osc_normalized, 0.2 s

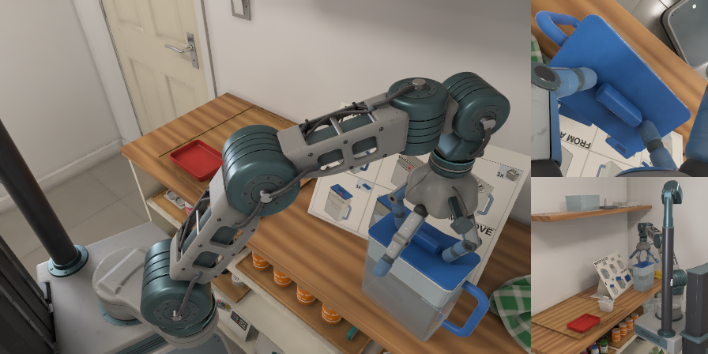R 551 -287 218, 0 0 -100, -19 98 0, 73, tips 0 -46 157, 124 0 138, 0 46 158, -124 0 138. Base. Camera 118 -559 749, 33 69 -65, 88 -47 -5

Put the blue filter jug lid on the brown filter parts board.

[0.001, -0.002, -0.006, 0.000, 0.000, 0.000, 0.09, 0.000, 0.000, 0.000, 0.000, 0.000, 0.000, 0.000, 0.000, 0.000, 0.000, 0.000, 0.000, 0.000, 0.000, 0.000]
